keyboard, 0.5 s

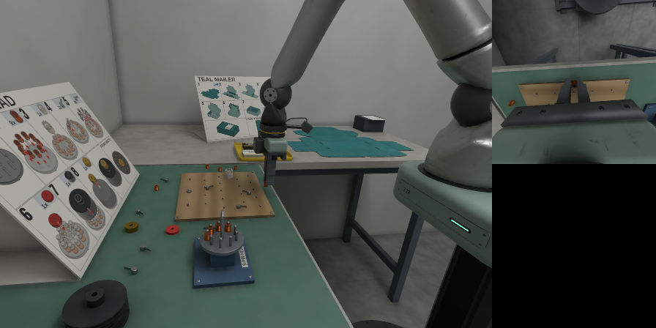R 74 293 672, 0 100 0, 18 0 -98, 11. Base. Camera 1133, 1 35 94, 100 -4 0

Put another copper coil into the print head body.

> a28 r38 s108 q8 x3
